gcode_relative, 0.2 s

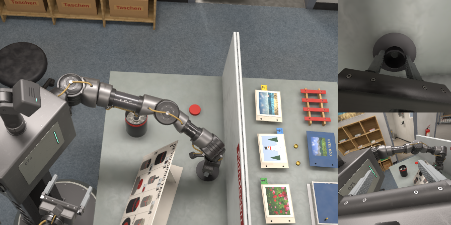R 342 -73 563, -23 96 -17, 97 22 -4, 110. L 635 444 29, -1 0 -100, -23 97 0, 49. Base. Camera 831 -402 1965, -22 45 -86, 86 51 5

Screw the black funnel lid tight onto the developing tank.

T2 G91 G1 X-23.0 Y17.8 Z20.4 A-0.2 B-0.2 C-3.5 S38.8
